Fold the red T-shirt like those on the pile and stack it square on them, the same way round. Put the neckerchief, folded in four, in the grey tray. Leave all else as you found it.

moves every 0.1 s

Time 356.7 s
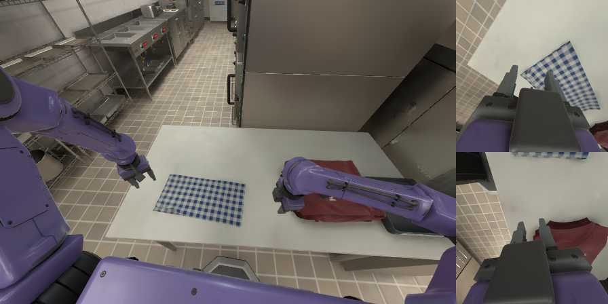C550 R549636300500600500495500600030e624577267 L414644329499600499584501554058e424518286 E508550

L502500501 B500500440
B500500432
B500500426
B500500421
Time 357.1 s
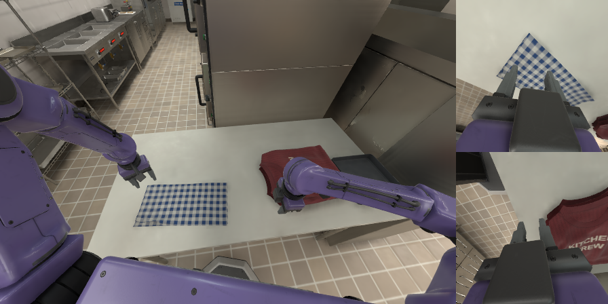C550 R549636299500600500495500600030e625577264 L414644330499600499584501554058e425518287 E508550

B500500418
B500500416
B500500416
B500500418
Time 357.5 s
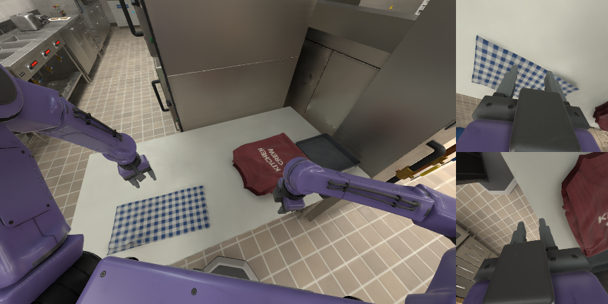C550 R549636299500600500495500600030e624577268 L414644330499600499584501554058e423518285 E508550

B500500422
B500500427
B500500434
B500500443
